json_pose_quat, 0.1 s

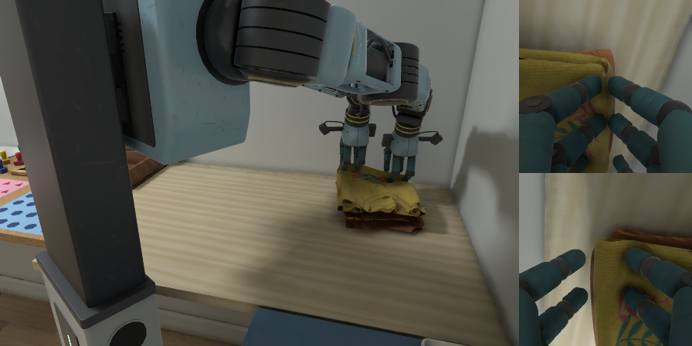R 665 -104 71, 21 20 -96, -69 -66 -29, 30, tips 18 -23 131, 19 23 131, -19 23 131, -19 -24 131. L 578 -17 101, 21 20 -96, 69 66 29, 1, tips 18 8 131, 19 -9 132, -19 -6 132, -19 10 132. Base. Camera -249 -544 465, 63 68 -38, 73 -69 -2
{"right": {"position": [0.665, -0.104, 0.071], "rotation": [0.137, -0.909, 0.391, -0.057], "gripper": 0.030, "thumb": [0.018, -0.023, 0.131], "index": [0.019, 0.023, 0.131], "middle": [-0.019, 0.023, 0.131], "ring": [-0.019, -0.024, 0.131]}, "left": {"position": [0.578, -0.017, 0.101], "rotation": [0.059, 0.390, 0.909, 0.136], "gripper": 0.001, "thumb": [0.018, 0.008, 0.131], "index": [0.019, -0.009, 0.132], "middle": [-0.019, -0.006, 0.132], "ring": [-0.019, 0.010, 0.132]}, "base": [0.000, 0.000, 0.000]}

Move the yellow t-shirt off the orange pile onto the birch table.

{"right": {"position": [0.666, -0.104, 0.070], "rotation": [0.137, -0.908, 0.390, -0.059], "gripper": 0.031, "index": [0.019, 0.024, 0.132], "middle": [-0.019, 0.024, 0.132]}, "left": {"position": [0.577, -0.017, 0.103], "rotation": [0.059, 0.390, 0.909, 0.137], "gripper": 0.000, "thumb": [0.018, -0.023, 0.110], "index": [0.019, 0.035, 0.095], "middle": [-0.019, 0.037, 0.094], "ring": [-0.019, -0.033, 0.096]}}
